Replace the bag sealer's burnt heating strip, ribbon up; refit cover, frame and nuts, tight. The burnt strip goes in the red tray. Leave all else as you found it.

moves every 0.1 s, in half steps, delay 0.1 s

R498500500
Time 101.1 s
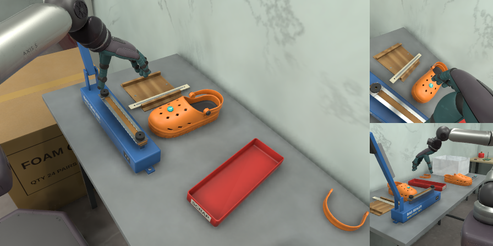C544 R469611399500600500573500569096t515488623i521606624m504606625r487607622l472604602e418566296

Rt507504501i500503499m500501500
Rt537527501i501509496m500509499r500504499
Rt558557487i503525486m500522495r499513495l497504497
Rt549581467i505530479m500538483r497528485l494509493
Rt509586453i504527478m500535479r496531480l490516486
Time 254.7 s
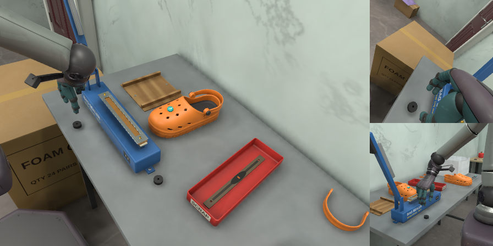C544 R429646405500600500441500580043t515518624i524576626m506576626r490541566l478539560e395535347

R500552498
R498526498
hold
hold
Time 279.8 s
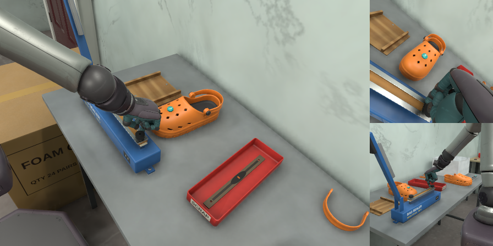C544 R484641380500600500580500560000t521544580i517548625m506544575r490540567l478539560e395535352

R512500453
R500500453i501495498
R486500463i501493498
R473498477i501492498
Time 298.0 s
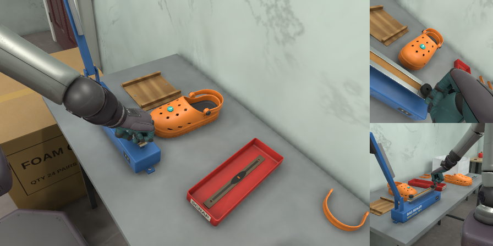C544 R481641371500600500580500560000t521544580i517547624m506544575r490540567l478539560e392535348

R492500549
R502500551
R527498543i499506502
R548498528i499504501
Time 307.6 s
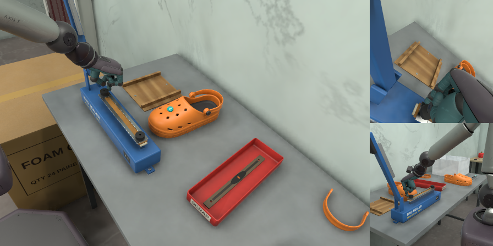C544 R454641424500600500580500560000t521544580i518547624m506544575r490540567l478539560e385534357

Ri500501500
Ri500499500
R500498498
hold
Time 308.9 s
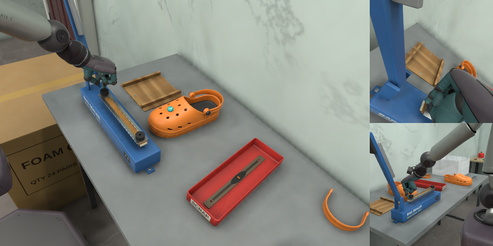C544 R449641425500600500580500560000t521544580i517548625m506544575r490540567l478539560e382534356

R522500463
R515500456
R506500452i500497499
R493500458
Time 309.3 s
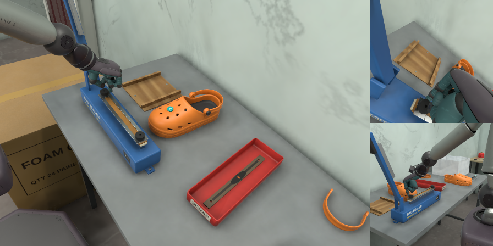C544 R453641420500600500580500560000t521544580i516553626m506544575r490540567l478539560e383534355

R479500468i501496499
R472500487i501496499
R471500505i501496499
R472500522i501495498
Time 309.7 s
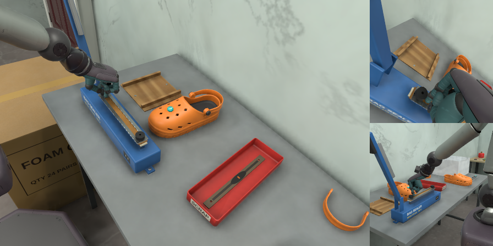C544 R451641415500600500580500560000t521544580i517550625m506544575r490540567l478539560e379533352

R472500534
R481498541i500501500
R493498543i499505502
R508500540i499506503
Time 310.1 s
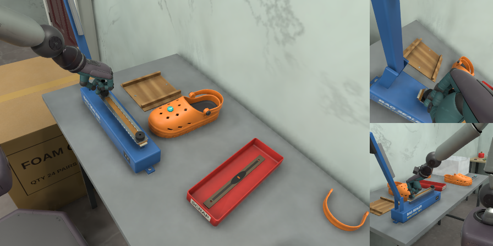C544 R447641419500600500580500560000t521544580i519541622m506544575r490540567l478539560e378533352

R521500530i498507503
R529500511
R530500489
R527498474
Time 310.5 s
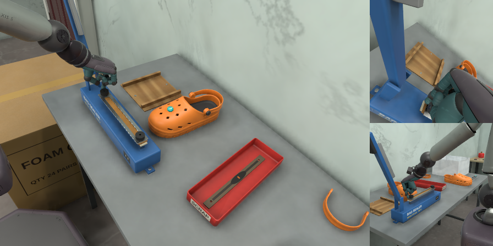C544 R449641425500600500580500560000t521544580i517547624m506544575r490540567l478539560e383534355

R522500465i500499500
R515500456i500498499
R506500452
R491500456
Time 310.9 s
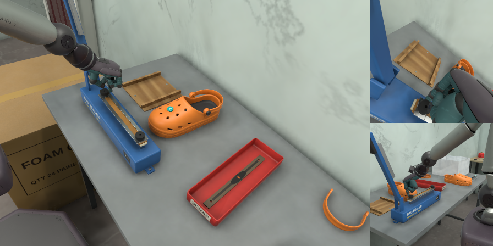C544 R454641421500600500580500560000t521544580i517552626m506544575r490540567l478539560e383534354

R477500468
R468500485
R469500505i500499500
R472500520i500501500
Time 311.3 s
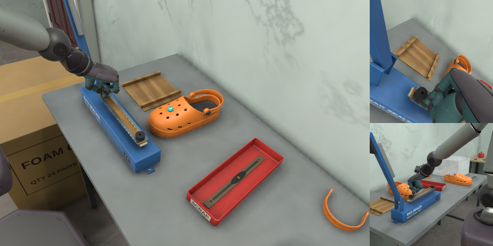C544 R451641415500600500580500560000t521544580i518546624m506544575r490540567l478539560e379533352

R477500531i500501500
R483500540i499504502
R493500543
R506500539i499506503
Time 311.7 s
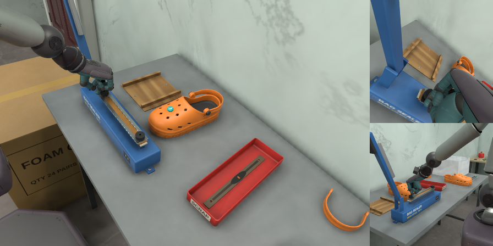C544 R447641419500600500580500560000t521544580i518541622m506544575r490540567l478539560e379533352

R521500532i499508503
R530500513i499507502
R532500491i499506502
R527498474i499503501
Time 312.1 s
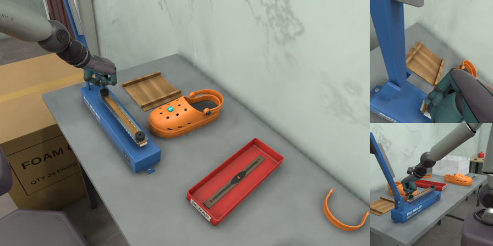C544 R449641425500600500580500560000t521544580i518546624m506544575r490540567l478539560e383534355

R522498463
R515500458
R506500452
R493500458
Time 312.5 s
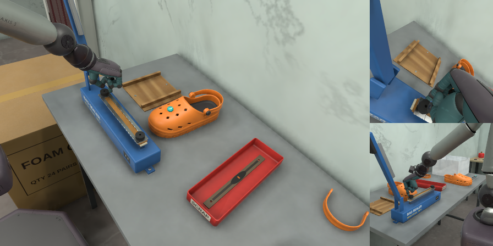C544 R453641421500600500580500560000t521544580i516553626m506544575r490540567l478539560e384534354

R479500468i501496499
R472500487i501495498
R469500505i501495498
R472498520
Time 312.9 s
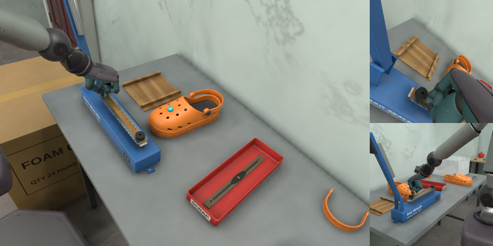C544 R451641415500600500580500560000t521544580i517549625m506544575r490540567l478539560e380533351

R474498532i500500501
R481498541i499502501
R492500545i499505502
R508500540i499506502
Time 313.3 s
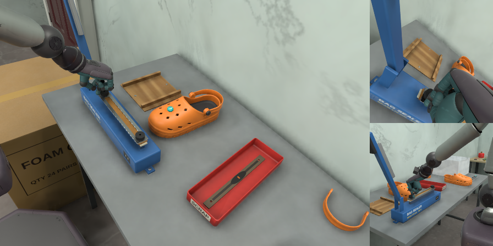C544 R447641419500600500580500560000t521544580i518542622m506544575r490540567l478539560e379533351

R523500532i499506502
R530500513i499505502
R531498497i500502501
R532498489i500502501
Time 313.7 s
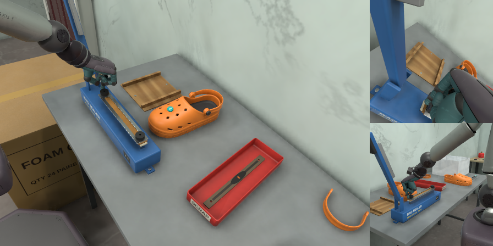C544 R449641425500600500580500560000t521543580i518546624m506544575r490540567l478539560e383534355

R536498494
R533500497
Ri499501500
hold
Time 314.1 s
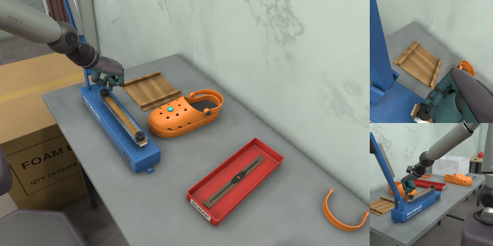C544 R455641424500600500580500560000t521544580i518547624m506544575r490540567l478539560e387534356

Ri500501500
hold
Ri500502501
R496498499i500502501
R477498502
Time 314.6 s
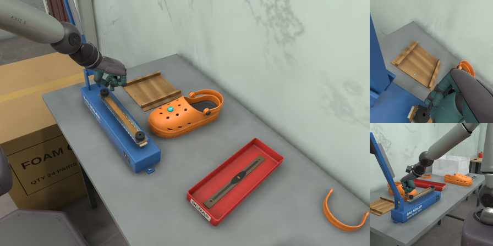C544 R456641424500600500580500560000t521544580i518545624m506544575r490540567l478539560e387534356

R461498504i499501500
R469498493
R493500481
R513500468
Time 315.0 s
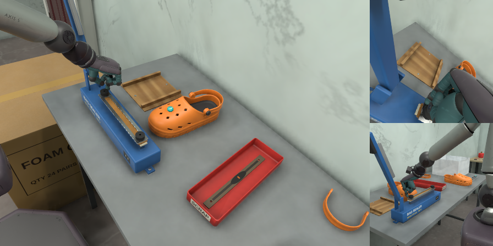C544 R451641425500600500580500560000t521544580i517546624m506544575r490540567l478539560e385534355

R517502458i500502501
R510502451i500499500
R498502451i500498500
R486500463i501496499
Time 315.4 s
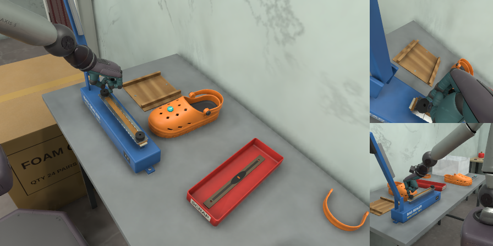C544 R454641420500600500580500560000t521544580i517553626m506544575r490540567l478539560e383534353

R474500475500498500500i501495498
R470498497i501496499
R472500512
R473500528i500497499
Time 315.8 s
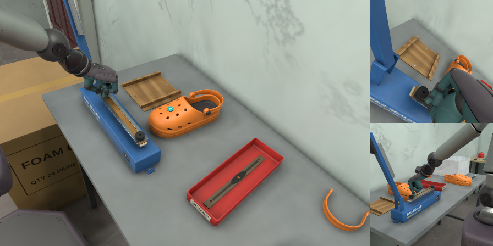C544 R451641415500600500580500560000t521544580i517548625m506544575r490540567l478539560e379533351

R478498537
R487498544
R501500543i499506502
R516500535i499507503
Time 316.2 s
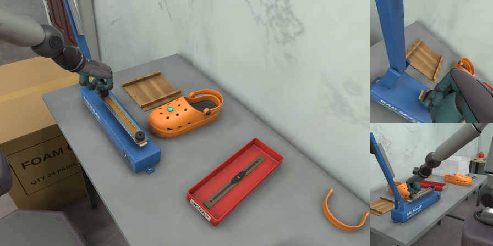C544 R446641420500600500579500561000t521544580i518542622m506544575r490540567l478539560e379533352

R527500523i499507503
R530498501
R529498483i499500500
R524498467i500499500
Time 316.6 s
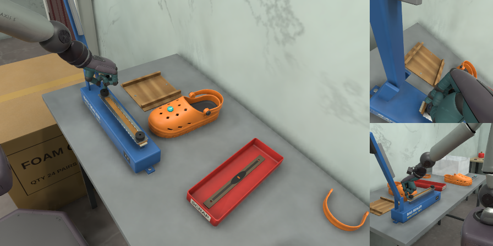C544 R449641425500600500580500561000t521544580i517549625m506544575r490540567l478539560e384534354

R519500461
R510500453
R500500453
R486500461i500495499
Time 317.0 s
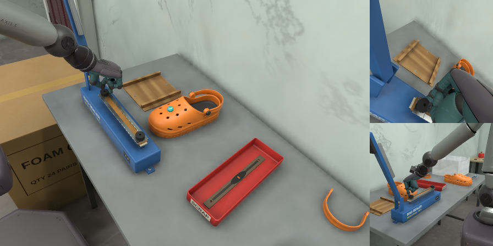C544 R454641420500600500580500561000t521544580i517553626m506544575r490540567l478539560e384534353

R473500477i500496499
R470500497i501495498
R469500513
R473500528
